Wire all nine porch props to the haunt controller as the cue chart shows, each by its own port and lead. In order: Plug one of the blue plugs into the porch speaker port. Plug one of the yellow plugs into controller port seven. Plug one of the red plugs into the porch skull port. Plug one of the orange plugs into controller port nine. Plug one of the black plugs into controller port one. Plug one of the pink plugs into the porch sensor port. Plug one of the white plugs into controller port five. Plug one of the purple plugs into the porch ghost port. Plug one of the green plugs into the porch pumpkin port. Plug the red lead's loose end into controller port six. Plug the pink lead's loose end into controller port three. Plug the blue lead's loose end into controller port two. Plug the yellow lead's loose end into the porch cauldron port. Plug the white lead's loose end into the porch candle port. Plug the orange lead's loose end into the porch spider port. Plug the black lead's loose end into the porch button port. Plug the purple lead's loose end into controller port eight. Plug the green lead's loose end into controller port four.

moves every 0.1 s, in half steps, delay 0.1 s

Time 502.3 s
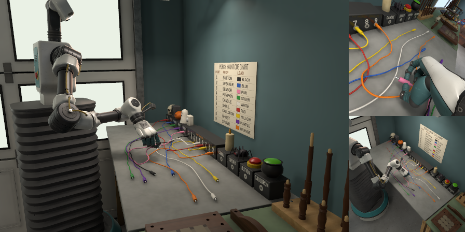C511 R470600544516598512560500420002t518532606i521552608m507545563r490543556l478542551e389553504

R434506572504468495500i501493496
R450512560502476496500t500501498
R470520544501484497500
R492528530
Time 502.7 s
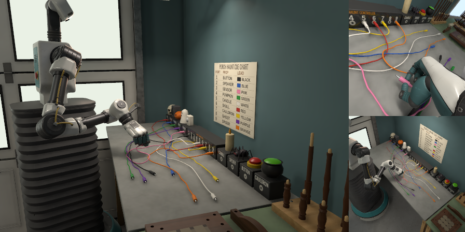C511 R458602557516597517574500432003t520531606i519552608m507545563r490543556l478542551e369565517

R505532520
R511530514502500499500
R510528513
R510520513
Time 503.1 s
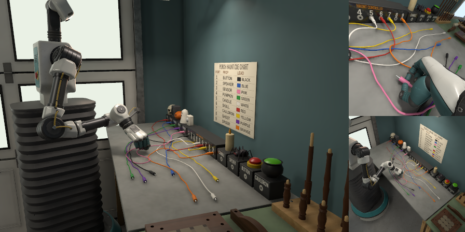C511 R459608561516597518575500434003t520531606i519552608m507545563r490543556l478542551e364569526

R507514512
R505506509
Rt499502499
Rt499503499i502493496
